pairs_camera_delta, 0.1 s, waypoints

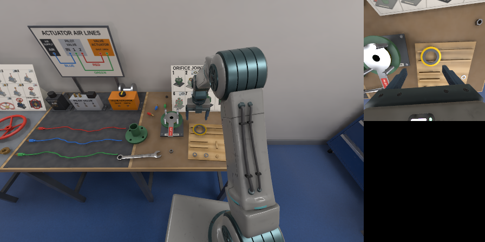R 81 -19 826, -1 66 75, 100 0 1, 92. Base. Camera 741, 0 -66 -75

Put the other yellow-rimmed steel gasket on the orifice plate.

position x=+21 y=+20 z=+29 rotation rx=+0.1 ry=-0.4 rz=-0.6 grip=+8 | base forward=+0 left=+0 turn_left=+0.0
